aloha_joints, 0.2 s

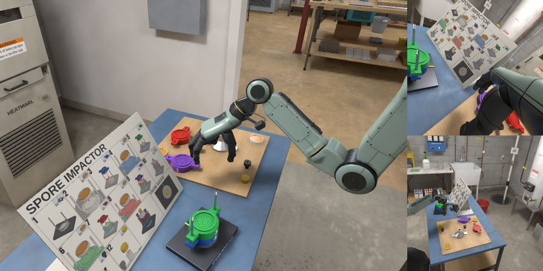R joints -29 6 116 21 -91 -30, 451 312 918, 0 0 -100, 42 91 0, 89, tips 19 2 149, 30 110 150, 8 110 150, -13 48 80. Torso joints 682. Base. Camera -191 699 1520, 72 -39 -57, -46 -89 3
[-0.514, 0.105, 2.032, 0.366, -1.588, -0.516, 0.77, 0.019, 0.002, 0.149, 0.030, 0.110, 0.150, 0.008, 0.110, 0.150, -0.013, 0.048, 0.080, 0.682, 0.000, 0.000, 0.000]

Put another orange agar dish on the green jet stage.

[-0.509, 0.197, 1.885, 0.335, -1.520, -0.501, 0.77, 0.019, 0.002, 0.149, 0.030, 0.110, 0.150, 0.008, 0.110, 0.150, -0.013, 0.048, 0.080, 0.682, 0.000, 0.000, 0.000]
